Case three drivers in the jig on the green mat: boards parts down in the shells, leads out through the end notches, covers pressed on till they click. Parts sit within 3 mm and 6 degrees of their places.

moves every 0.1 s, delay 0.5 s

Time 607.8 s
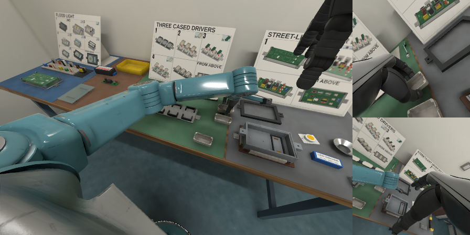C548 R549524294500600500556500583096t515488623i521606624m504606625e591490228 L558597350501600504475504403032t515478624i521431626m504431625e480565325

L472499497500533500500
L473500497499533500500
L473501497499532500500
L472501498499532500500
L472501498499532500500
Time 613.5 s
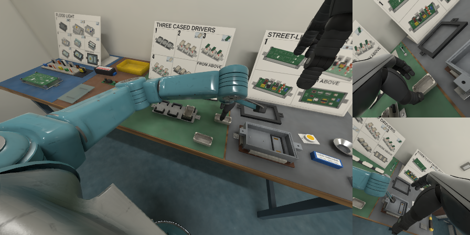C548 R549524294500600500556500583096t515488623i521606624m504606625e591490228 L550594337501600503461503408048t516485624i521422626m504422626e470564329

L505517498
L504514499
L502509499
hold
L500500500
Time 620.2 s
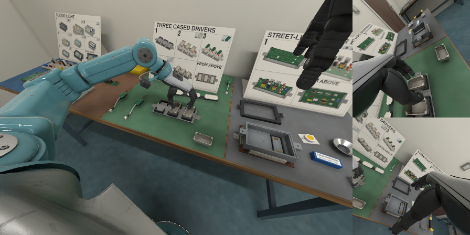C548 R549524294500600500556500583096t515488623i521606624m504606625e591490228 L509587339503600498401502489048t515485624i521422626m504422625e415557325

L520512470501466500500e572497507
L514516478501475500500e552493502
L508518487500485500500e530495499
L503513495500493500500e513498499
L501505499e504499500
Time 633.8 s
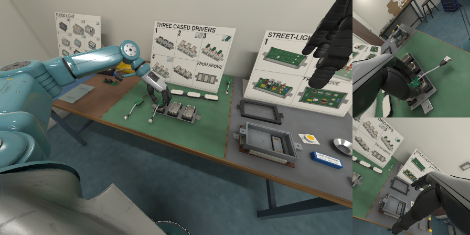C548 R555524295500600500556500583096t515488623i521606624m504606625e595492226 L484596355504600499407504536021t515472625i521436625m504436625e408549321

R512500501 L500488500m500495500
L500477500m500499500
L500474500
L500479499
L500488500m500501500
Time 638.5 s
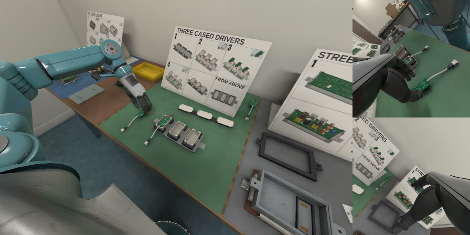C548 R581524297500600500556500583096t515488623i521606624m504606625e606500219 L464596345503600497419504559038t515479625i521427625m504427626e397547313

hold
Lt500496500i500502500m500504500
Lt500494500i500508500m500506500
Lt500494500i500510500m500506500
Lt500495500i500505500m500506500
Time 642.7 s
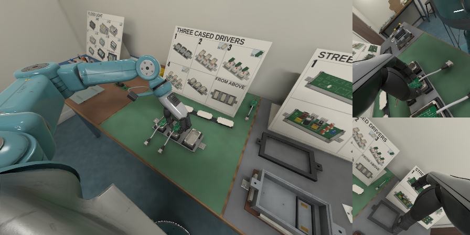C548 R581524297500600500556500583096t515488623i521606624m504606625e606500219 L502596319500600496416502554023t515474625i521437625m504436625e414552325

L502492500t500499500m500502500
L506477501501500500500
L518470505502500500500e517490510
L534475509504499499500e532491515
L547484512505499499500e544495517
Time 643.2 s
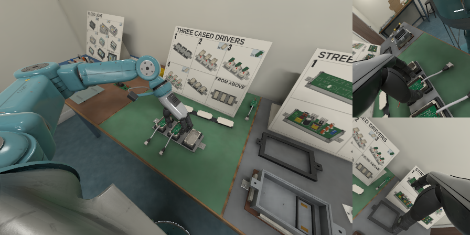C548 R581524297500600500556500583096t515488623i521606624m504606625e606500219 L502596319500600496416502554037t515480625i521429625m504426625e414552325

L552493513505499498500e549499515
L554499513505499498500e550499512
L555500511506499498500
L555500510506499498500
L555500512506499498500
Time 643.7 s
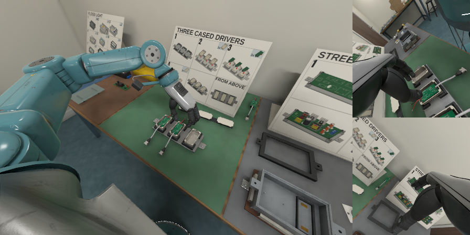C548 R581524297500600500556500583096t515488623i521606624m504606625e606500219 L510586322501600499415501553036t515479625i521428625m504427625e422549329

L555501514507499498500
L555501514507499498500
L554501514507499498500
L554501514507499498500
L550508513506499497500e547496482
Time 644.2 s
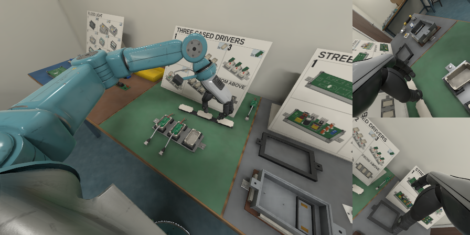C548 R581524297500600500556500583096t515488623i521606624m504606625e606500219 L539584328503600508415498552036t515479625i521428625m504427625e448548334

L542521510506499497500
L530527510505499498500
L519524512
L511515511502500499500
hold
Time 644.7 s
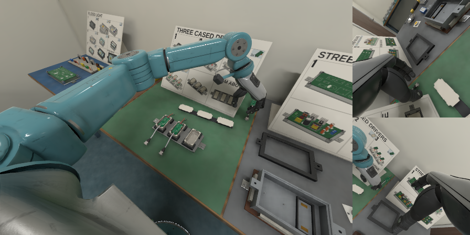C548 R581524297500600500556500583096t515488623i521606624m504606625e606500219 L568584336505598519414494551036t515479625i521428625m504427625e477546329

hold
hold
hold
Lt500495500i500505500m500505500
hold
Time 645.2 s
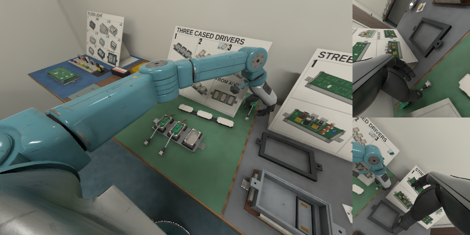C548 R581524297500600500556500583096t515488623i521606624m504606625e606500219 L582594341507597525413493550036t515479625i521428625m504427625e493549321

Lt500495500i500505500m500505500
Li500502500m500501500
Lt500497499i500502499m500501499
Li500501500m500501500
L500506502500499501500t500497499i500502500m500502500
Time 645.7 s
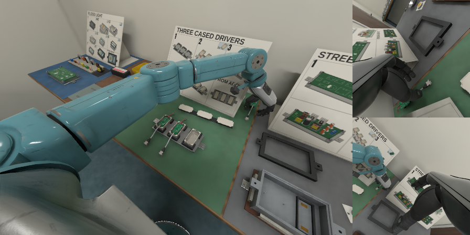C548 R581524297500600500556500583096t515488623i521606624m504606625e606500219 L583595342507596526413493549031t515476625i521430625m504430625e493549321

L501515505501499501500m500501500
L502520505501499502500t500499500
L502519505501499502500t500502501i500499500
L501513504
L501506502501500501500
hold
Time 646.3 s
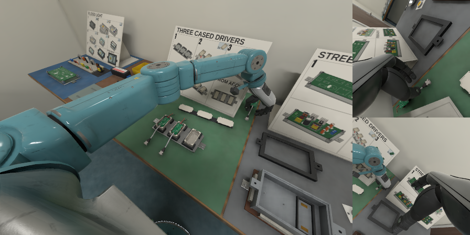C548 R581524297500600500556500583096t515488623i521606624m504606625e606500219 L583596342506596526413493549021t515470624i521435625m504434625e493549321

Li500498501
hold
Lt500495500i500502501m500504500
Li500503501
Lt500495500i500504500m500504500
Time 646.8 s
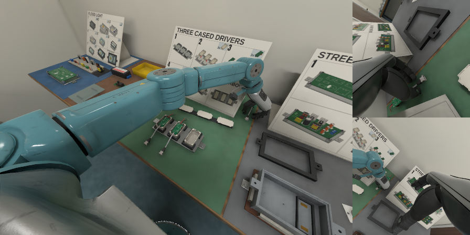C548 R581523297500600500556500583096t515488623i521606624m504606625e606500219 L584603344504596527413490548022t515472624i521436625m504434625e497552318

Lt500495500i500506500m500504500
Lt500495500i500506500m500504501
Lm500504501
Lt500498499i500505498m500501499
Lt500494499i500507498m500502499
L495503498t500499500i500503499
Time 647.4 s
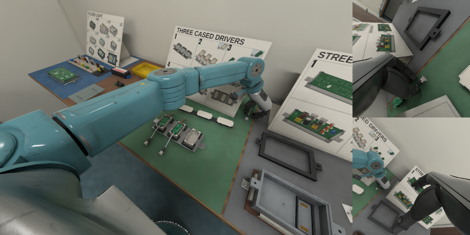C548 R581524297500600500556500583096t515488623i521606624m504606625e606500219 L584602344504596527413490548015t515468624i521438626m504438625e497552318

L491502490
L487502482500500500500t500500499
L485501477t500496499i500502500m500501500e473500517
L484501475
L483501475i500502499
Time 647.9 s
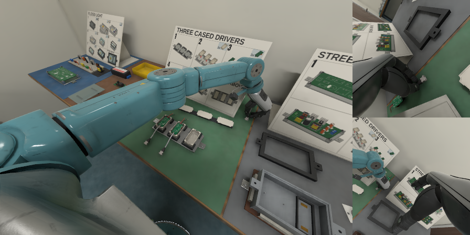C548 R581524297500600500556500583096t515488623i521606624m504606625e606500219 L584603344504596527413490548003t516462624i521444625m504443625e497552318

L483501475
L483501475t501500500i500500499
L484501475i500500501
L484500475t501502500i500499500
L485500477t500504501i500498501
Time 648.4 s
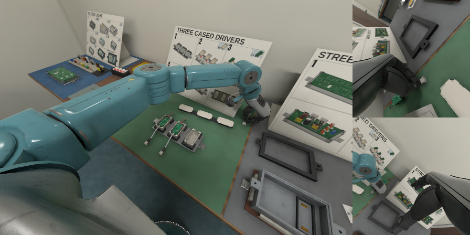C548 R581524297500600500556500583096t515488623i521606624m504606625e606500219 L577603335504596528413490548000t515459623i521446625m504444625e485552325

L486501479t500504501e490496504
L490501485t501504501
L495501493
hold
L500501500i500499500
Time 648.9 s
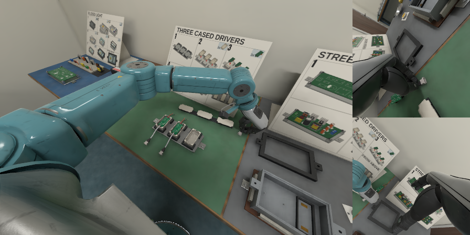C548 R581523297500600500556500583096t515488623i521606624m504606625e606500219 L569603322504596528413490548000t515459623i521446625m504444625e476553329

L500500500500500500500t502501501
Li500498501
hold
Li500501500
Lt503500500i500501499
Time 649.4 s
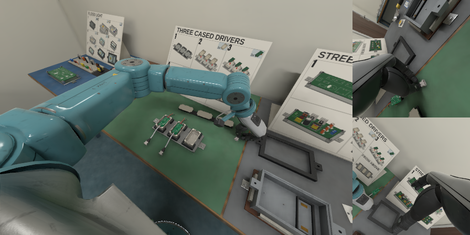C548 R581524297500600500556500583096t515488623i521606624m504606625e606500219 L565603315504596528413490548003t514463624i521445625m504444625e473551331

L499501498
L495501492
L492502486
L491501485
L493501487
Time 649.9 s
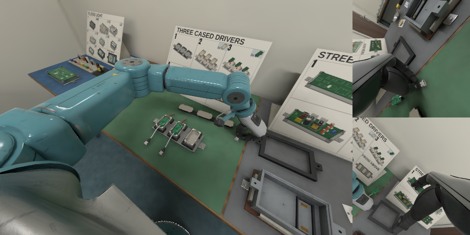C548 R581524297500600500556500583096t515488623i521606624m504606625e606500219 L565602315504596528413490548004t514463625i521444626m504444625e473551331

L496501493
hold
hold
hold
L500500500t502500500
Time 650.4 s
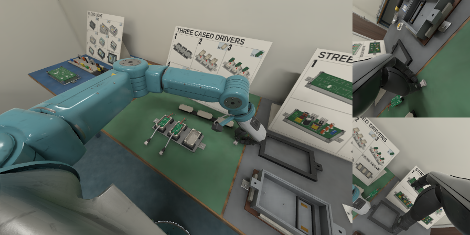C548 R581524297500600500556500583096t515488623i521606624m504606625e606500219 L562603311505596528413490548003t515463625i521445625m504444625e471552331

hold
hold
hold
L500500500
hold
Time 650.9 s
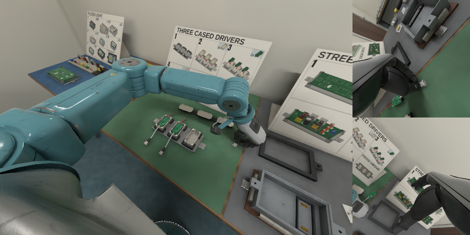C548 R581524297500600500556500583096t515488623i521606624m504606625e606500219 L561602309504596528413490548003t515463624i521445625m504444625e471552331

hold
Lt502500500
Lt502502500i500497500m500498500
Lt502509500i500492500m500492500
Lt502516500i500487501m500487501
Lt501517500
Lt500513499i500494500m500494500
Lt499502500i500497500
Lt498497500i500497500
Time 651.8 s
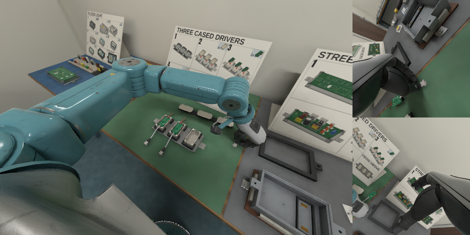C548 R581524297500600500556500583096t515488623i521606624m504606625e606500219 L561602309504596528413490548004t515463624i521444625m504444625e471552331

L501491501
L503481504499501500500t499497500
L511480517493505501500
L520487531487509503500i500501500
L524493537485510502500
